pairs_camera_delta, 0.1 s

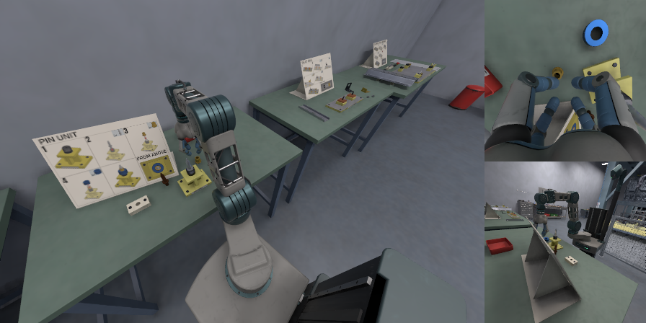R -236 -61 780, 0 70 71, -46 64 -62, 39, tips 0 -28 157, 29 0 157, 0 29 157, -29 0 157. Base. Camera 628, 0 -69 -72

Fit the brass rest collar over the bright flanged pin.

position x=-1 y=+10 z=+39 rotation rx=+0.5 ry=-0.1 rz=+0.2 thumb thumb_x=+0 thumb_y=+0 thumb_z=+0 index index_x=+0 index_y=+0 index_z=+0 middle middle_x=+0 middle_y=+0 middle_z=+0 ring ring_x=+0 ring_y=+0 ring_z=+0 | base forward=+0 left=+0 turn_left=+0.0
